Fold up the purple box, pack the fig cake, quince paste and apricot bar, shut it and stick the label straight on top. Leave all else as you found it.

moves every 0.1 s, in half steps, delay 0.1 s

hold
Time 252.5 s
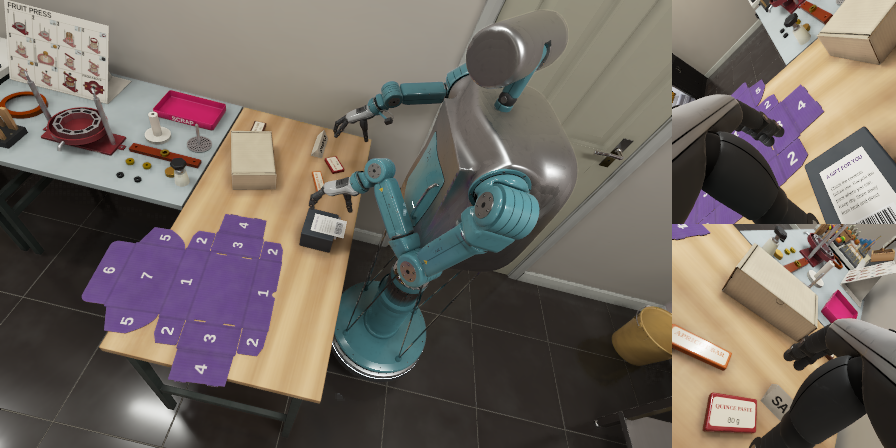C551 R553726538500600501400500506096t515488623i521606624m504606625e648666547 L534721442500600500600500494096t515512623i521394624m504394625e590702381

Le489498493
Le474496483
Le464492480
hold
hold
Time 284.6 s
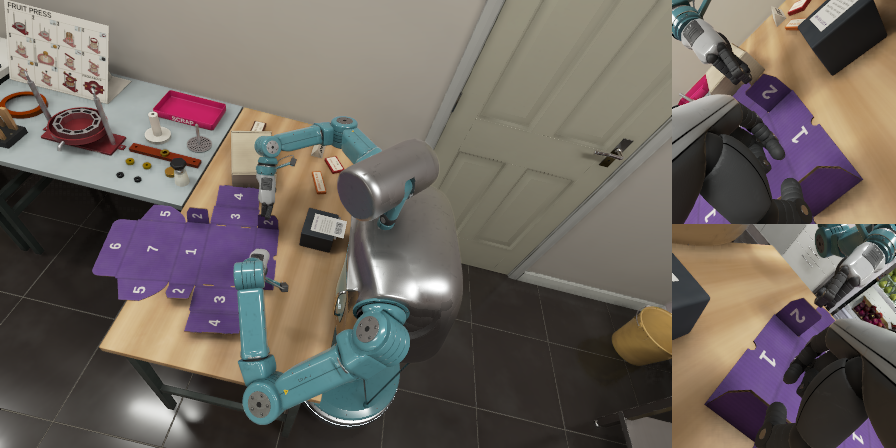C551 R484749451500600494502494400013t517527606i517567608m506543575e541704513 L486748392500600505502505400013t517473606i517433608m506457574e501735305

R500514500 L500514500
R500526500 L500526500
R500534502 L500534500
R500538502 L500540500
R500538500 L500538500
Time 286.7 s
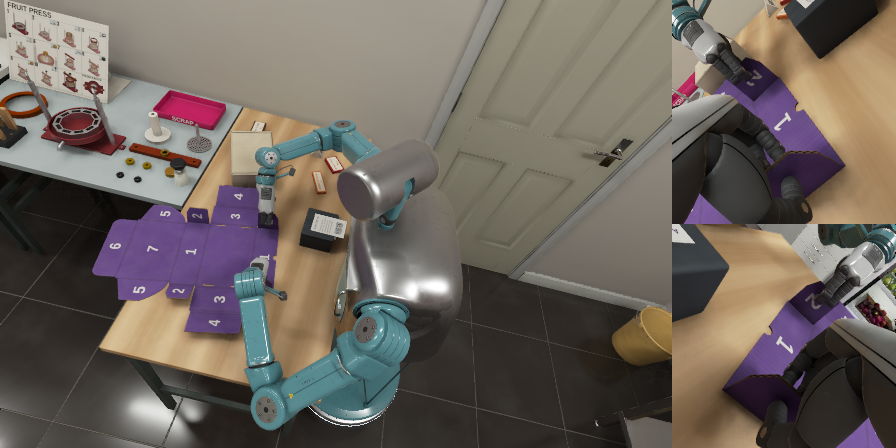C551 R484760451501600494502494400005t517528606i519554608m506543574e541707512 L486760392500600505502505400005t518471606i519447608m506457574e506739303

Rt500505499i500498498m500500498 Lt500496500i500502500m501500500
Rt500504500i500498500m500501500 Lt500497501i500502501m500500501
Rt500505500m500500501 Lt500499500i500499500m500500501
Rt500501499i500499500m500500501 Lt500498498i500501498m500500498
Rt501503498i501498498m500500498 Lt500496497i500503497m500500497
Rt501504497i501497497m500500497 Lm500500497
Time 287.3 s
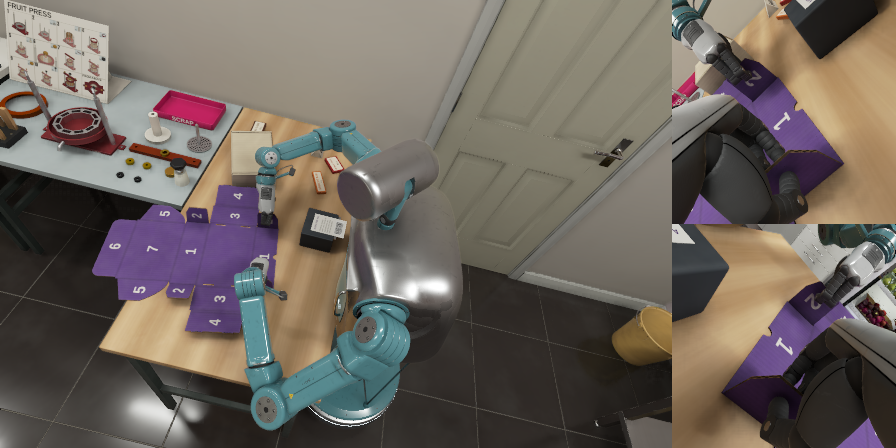C551 R484760451500600495502495400000t517533607i519552608m506544574e541707513 L486760392500600505502505400000t518466606i519448606m506456574e506739303

Rm500500497 Lt500495498i500503499m500500497
Rt500506498i500496499m500500497 Lm500500497
R501500494t500505498m500500497 L500500496m500500497
R504500484m500500497 L501500486m500500497
R507500469500502500500m500500497 L503500470500502500500m500500497
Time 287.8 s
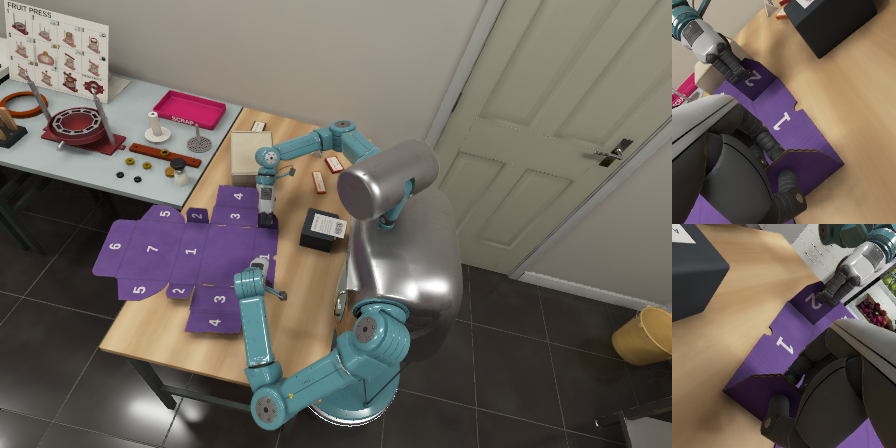C551 R484760451501600495502495400000t518534606i520549606m506546571e541707512 L486760391500600505502505400000t518465606i520450606m506455570e506739303

R513500453500504500500m500500497 L503500454500504500500m500500497
R516500443500506500500m500500497 L504500444500504500500m500500497
R516500439m500500497 L504500440500504500500
R517500437500504500500 L506500440500504500500m500500497
R514500439500506500500m500500497 L506500440500506500500
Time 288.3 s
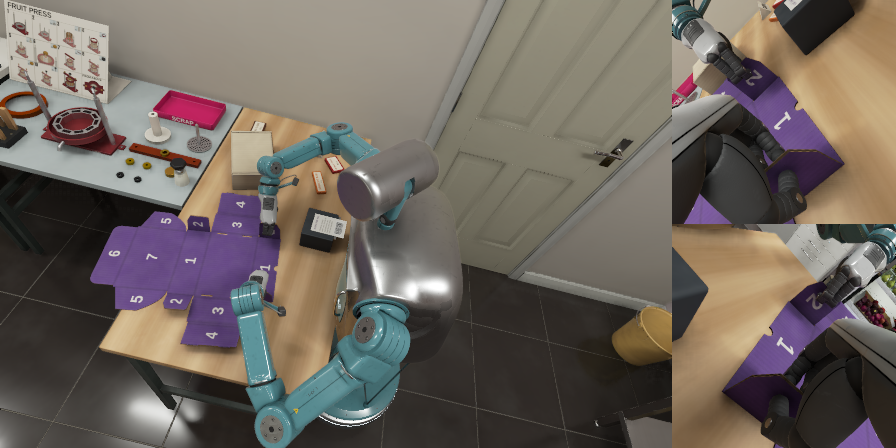C551 R487760439500600495499495400000t518534607i520549606m506547568e538709511 L487760380500600505499505400000t518465606i520450606m506453568e510737292

R514500439500506500500 L504500440
R514500439498506500500 L504500440500504500500
R516500439 L504500440500504500500m500501498
R516500439500504500500 L506500440500506500500
R514500447500506502500 L505500448
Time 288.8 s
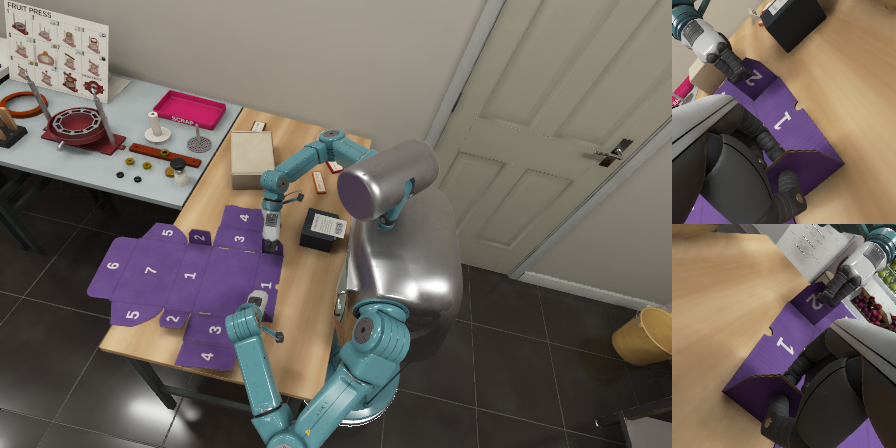C551 R491760423500600495495495400000t518534607i520549607m506548567e533714506 L488760364500600505494505400000t518465606i520450606m506453566e517732278

R510500461 L504502462
R506500479498502500500 L500500478500502498500
R501500492 Lm500501499
R500500498i501497498
hold
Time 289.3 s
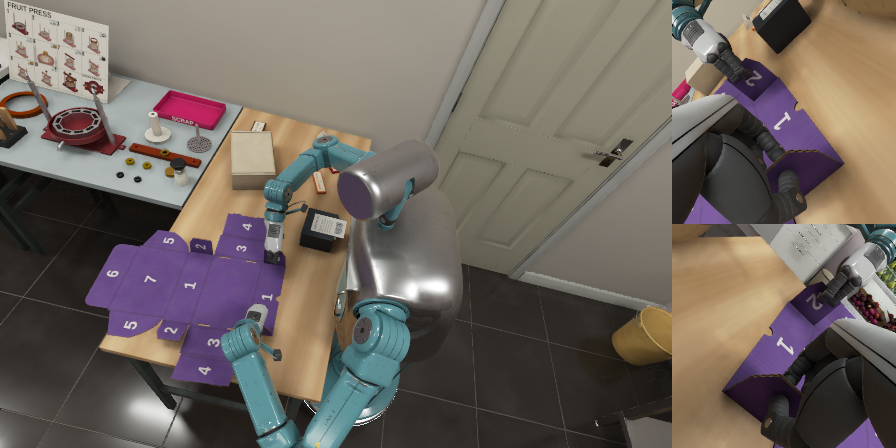C551 R493760414500600495492495400000t518534607i520549607m506548566e529718502 L489760355501600505491506401000t518465606i520450606m506453565e522727271

hold
Rt500503499i500499499 Lt500498499i500501500
Rt500500501i499500500m500500501 Lt500499500i500500501m500500501
Rt500499500i499501501m500500501 Lt500501500i500499500m500500501
Rt500498500i499502501m500501500 Lt500502500i500498500m500500501
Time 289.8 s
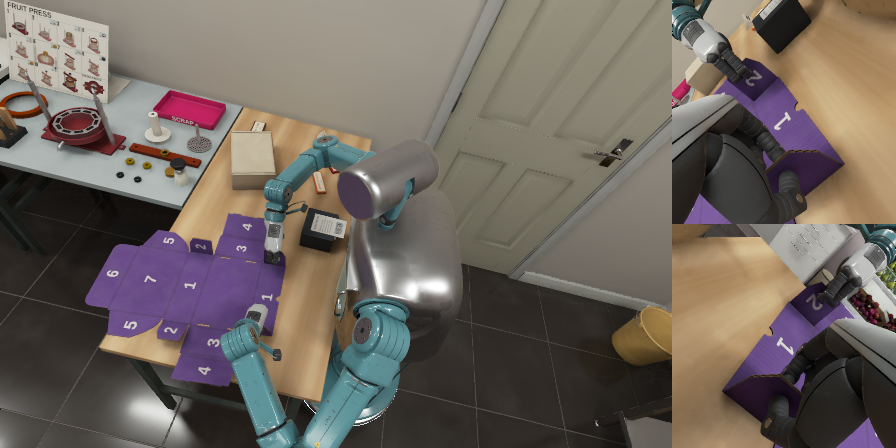C551 R494760414500600495492495400000t518534607i520549607m506548566e529718502 L489760355501600505491505401000t518465607i520450607m506453565e522727271

Rt500497500i500503501m500500499 Lt500503500i500497499m500501500
Rt500497500i500503500 Lt500503500i499497500m500500499
Rt500493500i499512500m500499501 L500502500t499508501i498488501m500502503
Rt499491500i498515500m500497504 Lt499508500i498487501
Rt499495500m500496506 Lt499504499i498489501m500503505
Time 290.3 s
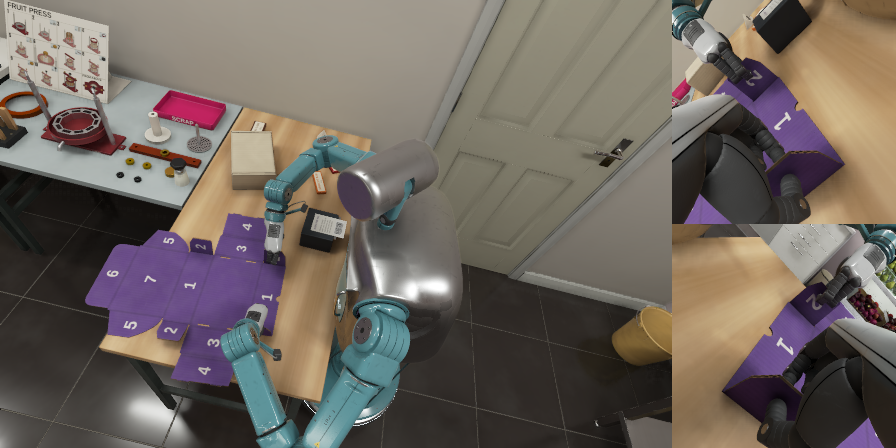C551 R494760414500600495492495400007t518529607i519554607m506548566e529718502 L489760355501600505491505401007t518471607i519445606m507453565e522728271

Rt500500499m500497506 Lt500499499m500501503
Rt500504499 Lm500501505
Li500499500
Rm500500501 Lt500499500
R498500502 L500498502
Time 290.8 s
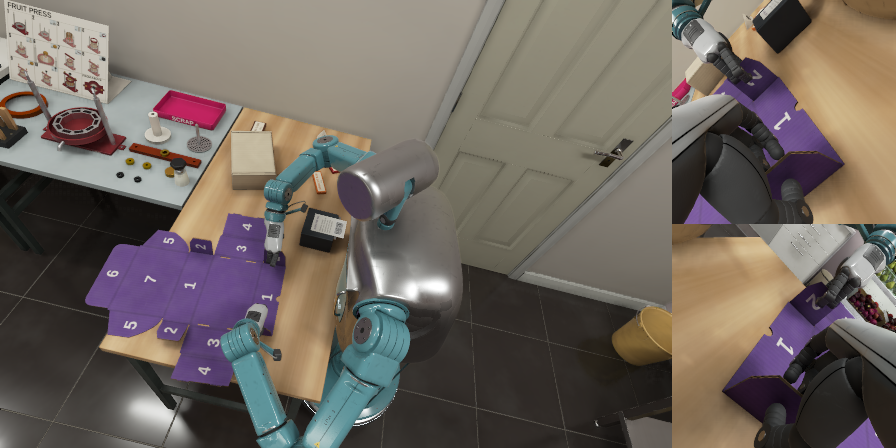C551 R494760414500600495492495400014t517527606i518566608m506544573e529718502 L489760355501600505491506401013t517473606i517434607m507456573e522728271

R498490502 L498490502m500500501
R500476502e493484505 L498478502
R496464498 L494464499
R489454493 L488452497
R470456481 L465454490504500500500
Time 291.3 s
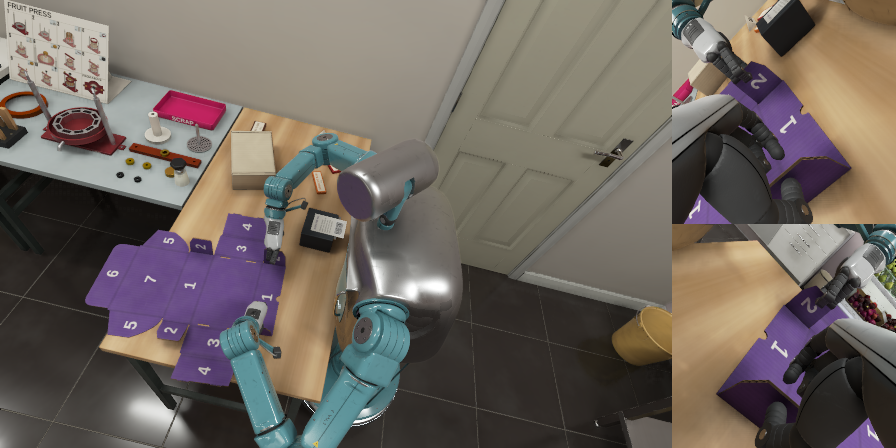C551 R493756415500600495492494401013t517527606i518566608m506544574e528715503 L488755355501600505491505401013t517473606i517433607m507456574e520727271

R444470462502500500500 L435468483508500499500
R423486448 L410482476510500499500
R414494439502500500500 L396492473510500499500
R412506440504500500500 L390502476
R416526443504500500500 L389512480504500500500
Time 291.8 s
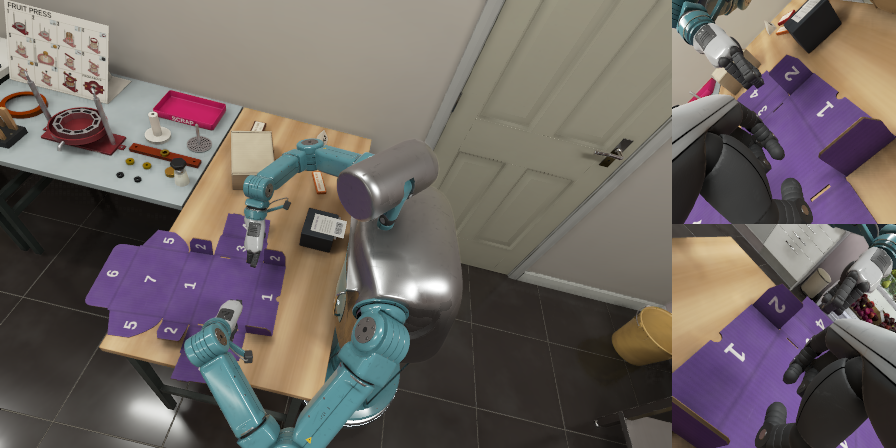C551 R478749404500600496492496400013t517527606i518566608m506544574e513715490 L470748351501599512491512401013t517473606i517433607m507456574e513724274

R423548448504500500500 L391520483
R433564453504500500500 L391524484
R449570465 L397528487
R470570481502502502500 L409534488
R485560492 L432542493
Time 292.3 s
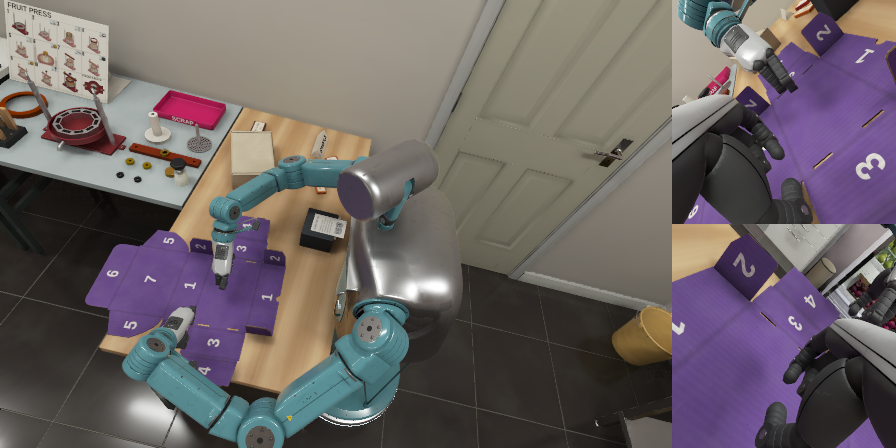C551 R459761391501600500492500400013t517527606i518567608m506544574e502719471 L442753347502599515491515402013t517473606i517433607m507456574e499721288

R494548497 L458550498498498502500
R500534500 L478548500
R500522500e502502500 L490536501
R500512500 L496520502
L498510500
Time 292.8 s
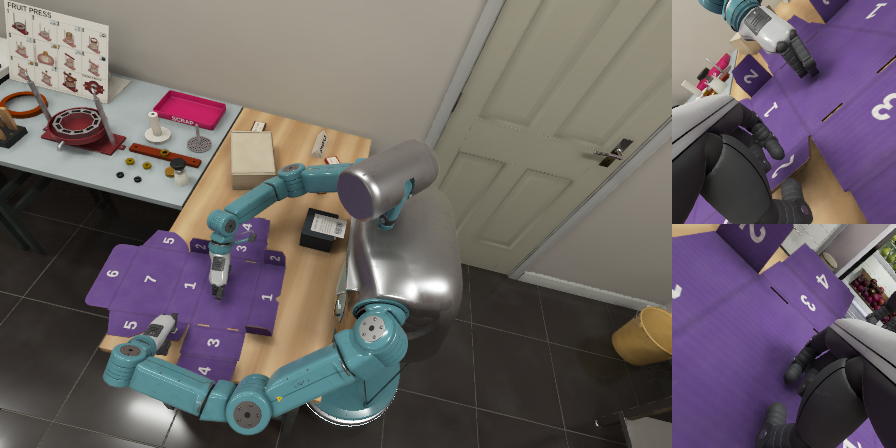C551 R457772390500600500491500400013t517527606i518566607m506544574e503722468 L431763346501599514492514401013t517473606i517433607m507456574e493720298

hold
L498500500
Ri499501501
Ri499501502
Rt500500501
L500502502
Rt500500501i499502502 L499508508
L500510516
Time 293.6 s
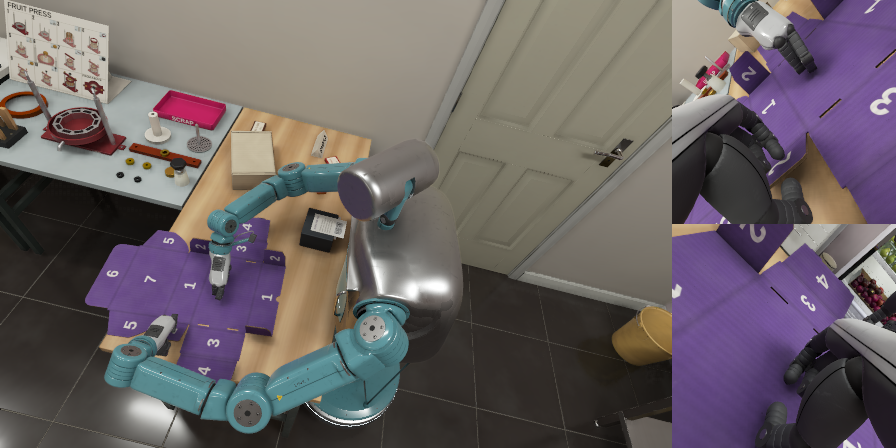C551 R457772390500600499491499400012t517527606i517566607m506544574e503722468 L431765346501599514492514401013t517473606i517433607m507456574e493720299

Rt500500501 L499506524
L501494532
L502478536
L502468540
Ri499503502 L504468543
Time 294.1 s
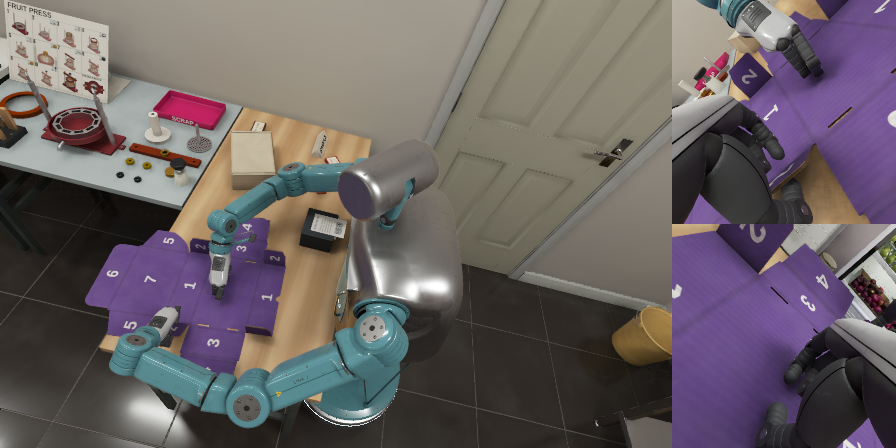C551 R457772390500600499491499400012t517528606i517566607m506544574e503722468 L432764353501599514492514401013t517473606i517433607m507456574e492721301

L503474549
L503480553502500500500
L504490557506500499500
Ri499503503 L504500555510500499500e496504522
L503512553516500498500
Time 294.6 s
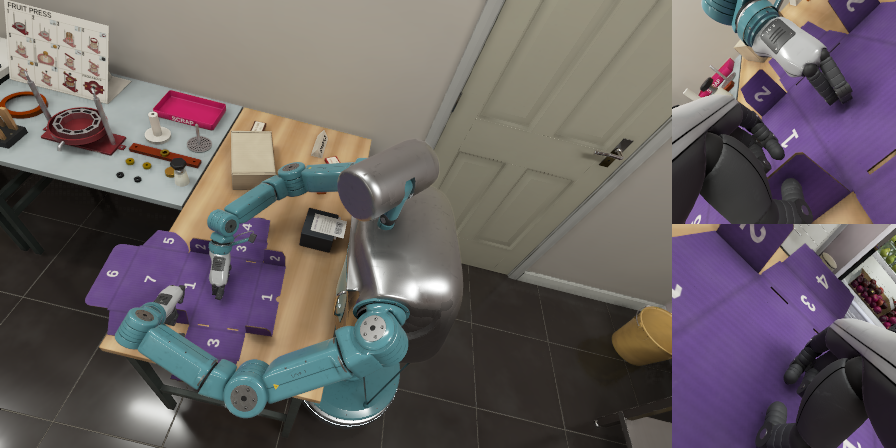C551 R457772390500600499491499400012t517528606i517566607m506544574e503722468 L433758366501599515492515402013t517473606i517433607m507456574e491721306

L503522547520500498500
Rt500499501 L504532541524500499500
L501540530526500499500
Ri499504502 L500540520522500498500
L501534512514500499500
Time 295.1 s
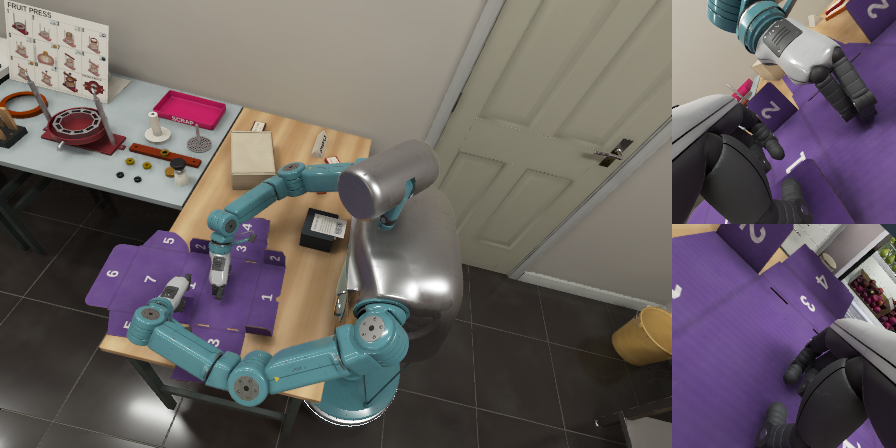C551 R457772390500600499491499400012t517527607i517566608m506544574e503722468 L434764378503594533492533406013t517473606i517433607m507456574e492725313

L499522508508500499500
Ri499504503 L500514504
L500510500
L500502496498500500500
Ri499505503 L499486488496500500500
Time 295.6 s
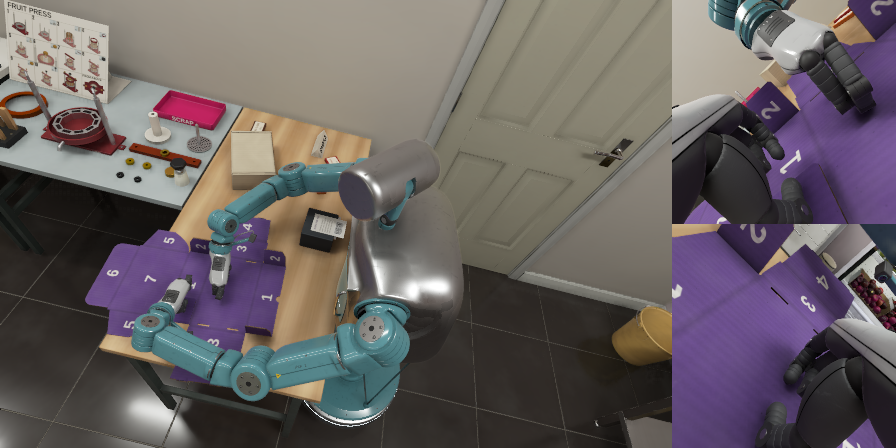C551 R457772390500600499491499400012t517527607i517566608m506544574e503722468 L434767380503592540492540409013t517473606i517433607m507456574e492727315

L498466478494500501500
R502508502 L497448472490500501500
R502504502 L497440468484500500500
R508488505 L497440470480500502500
R515468510 L497446474480500502500
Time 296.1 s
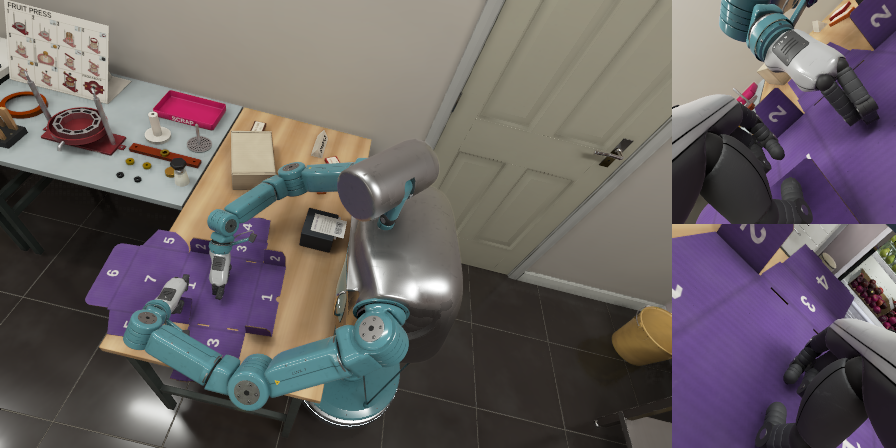C551 R457771391500600499491499400013t517527607i517567608m506544574e503722468 L433757374502595532492532406013t517473606i517433607m507456574e492724309

R528444517t500500499i500500499 L498462482484500500500
R546430525i501497498 L499480492
R557424530i501496498 L500494496
R561422533
R555430530 L500500500
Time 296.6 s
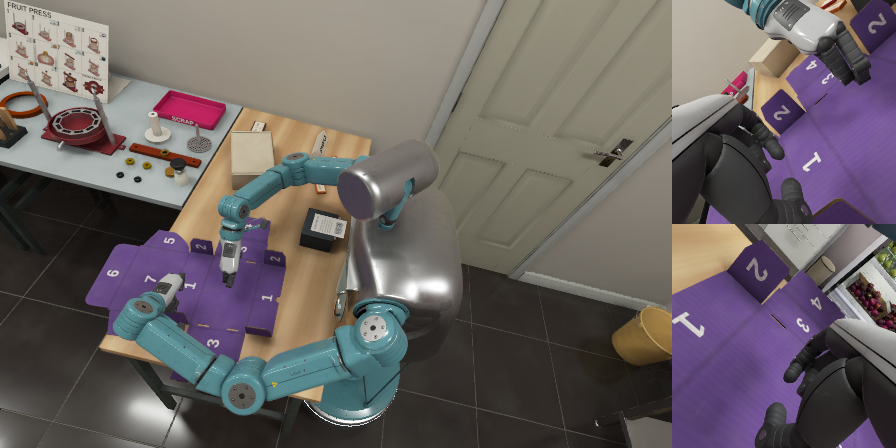C551 R466757395500600500491500400014t517527606i517568609m506544574e505718478 L433749369502598521492521403013t517473606i517433607m507456574e489719307

R542448524
R525470515
L500500500498500500500
R502498500
hold
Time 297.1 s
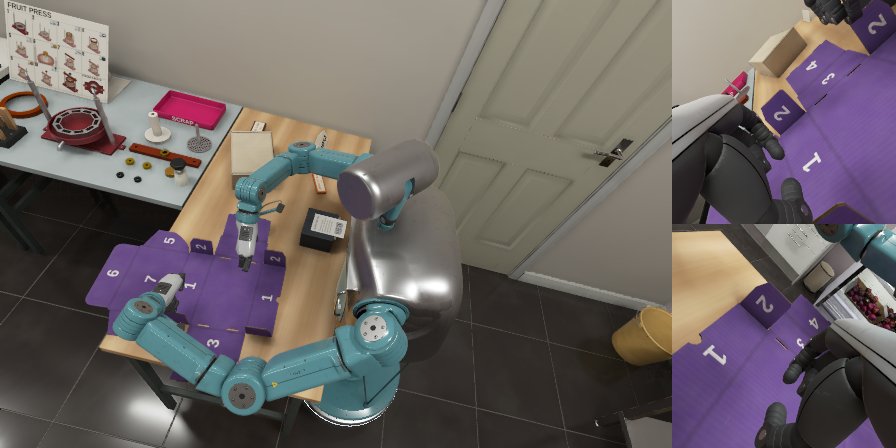C551 R475745400500600500491500400013t517527606i517567608m506544574e508713486 L433749369502598521492521402013t517473606i517433607m507456574e489719307

hold
Rt500500501i500501502m500500501
Rt501494509i499509510m499501512
Rt500480517i500523517m498509532
Rt500469515i502531513m498538546
Rt499470508i504525505m498559537
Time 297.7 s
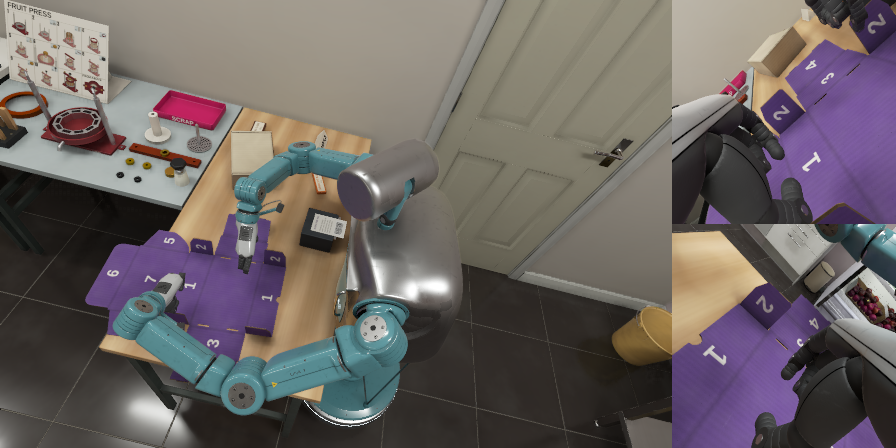C551 R475745400500600500491500400036t518515620i517584623m505547598e508713485 L433749369502598520492520402013t517473606i517433607m507456574e489718307

Rt499479501i504512500m500544519
Rt498491499i502507499m501526502
Rt498496499i501504499m500512499
Rm500508499
R506500505t499509501i500491501m500493500 L506500503
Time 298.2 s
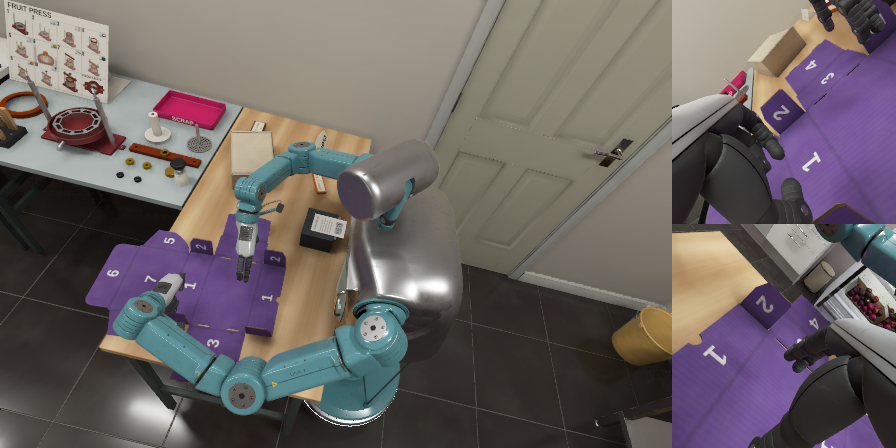C551 R475745400500600500491500400096t516488623i521605624m504604625e508713485 L433749369502598520492520402013t517473606i517433607m507456574e489718307

R517498514t500511501i500488501m500488500 L519496510498500502500
R535496528t500512501i500489500m500488500 L540492520492500501500e510508481
R557494546t500512500i500490500m500489500 L565488533488502501500e512510477
R567492553t500512500i500490500m500488500 L582484541486502501500
R565494551t500512500i500489500m500488500 L592480546484500500500
